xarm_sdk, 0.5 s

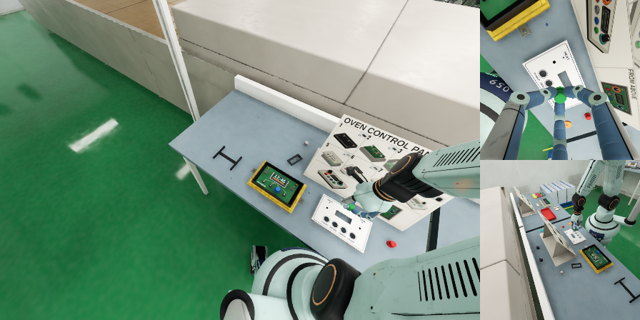R 233 -147 977, 0 -2 -100, 8 -100 2, 15, tips 0 -15 146, 13 8 146, -14 8 146. Base. Camera 38 219 1536, 51 6 -86, 12 -99 0
arm.set_servo_cartesian([233.3, -147.5, 976.7, 178.8, -0.1, 4.5])
arm.set_gripper_position(87)
arm.move_thumb(0.0, -14.5, 145.7)
arm.move_index(13.1, 7.6, 146.2)
arm.move_middle(-14.3, 7.6, 145.8)
base.move(0.0, 0.0, 0.0)

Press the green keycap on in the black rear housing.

arm.set_servo_cartesian([267.5, -6.7, 941.9, 179.1, -0.7, 1.9])
arm.set_gripper_position(3)
arm.move_thumb(0.0, -4.9, 140.8)
arm.move_index(-0.7, -0.7, 138.7)
arm.move_middle(-1.0, 0.3, 138.6)
base.move(-0.1, 0.0, 0.0)
